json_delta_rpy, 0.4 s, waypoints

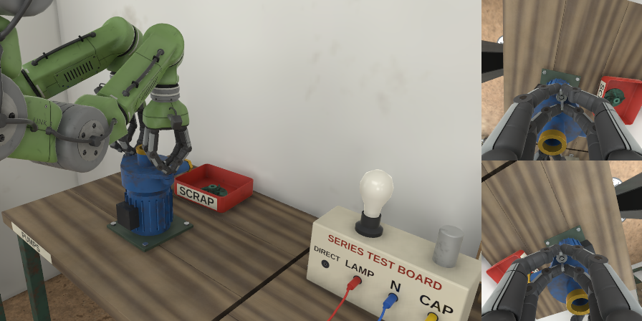R 441 -73 192, 0 0 -100, -91 43 0, 0, tips 18 -8 146, 18 5 146, -18 8 146, -18 -5 145. L 447 71 193, 0 0 -100, 99 14 0, 0, tips 18 5 145, 18 -8 147, -18 -5 145, -18 8 146. Base. Camera -141 -732 576, 73 57 -39, 63 -78 4

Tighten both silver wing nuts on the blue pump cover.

{"right": {"position": {"x": -0.6, "y": -0.3, "z": 3.4}, "rotation": {"roll": 0.2, "pitch": -0.3, "yaw": -13.0}, "thumb": {"thumb_x": 0.2, "thumb_y": 36.0, "thumb_z": -25.9}, "index": {"index_x": 0.0, "index_y": -44.7, "index_z": -41.5}, "middle": {"middle_x": 0.0, "middle_y": -46.4, "middle_z": -40.1}, "ring": {"ring_x": 0.0, "ring_y": 43.2, "ring_z": -39.3}}, "left": {"position": {"x": 0.1, "y": -0.2, "z": 3.2}, "rotation": {"roll": -0.1, "pitch": 0.0, "yaw": -12.9}, "thumb": {"thumb_x": -0.1, "thumb_y": -32.5, "thumb_z": -24.9}, "index": {"index_x": 0.0, "index_y": 48.8, "index_z": -43.6}, "middle": {"middle_x": 0.0, "middle_y": 43.5, "middle_z": -39.4}, "ring": {"ring_x": 0.0, "ring_y": -47.8, "ring_z": -41.5}}, "base": {"forward": -0.1, "left": -0.1, "turn_left": 0.0}}
